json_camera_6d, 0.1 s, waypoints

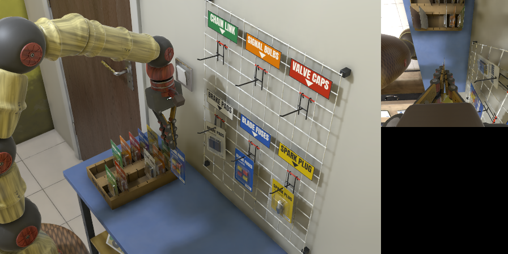R -56 40 1431, 10 85 52, 81 -38 45, 0. Base. Camera 1249, -1 -77 -64
{"arm": {"position": [-0.056, 0.040, 1.431], "rotation": [-0.581, -0.374, 0.723, 0.807, -0.379, 0.452], "gripper": 0.000}, "base": [0.000, 0.000, 0.000]}

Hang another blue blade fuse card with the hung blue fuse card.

{"arm": {"position": [0.010, 0.076, 1.366], "rotation": [-0.554, -0.385, 0.738, 0.826, -0.365, 0.429], "gripper": 0.000}, "base": [0.000, 0.000, 0.000]}
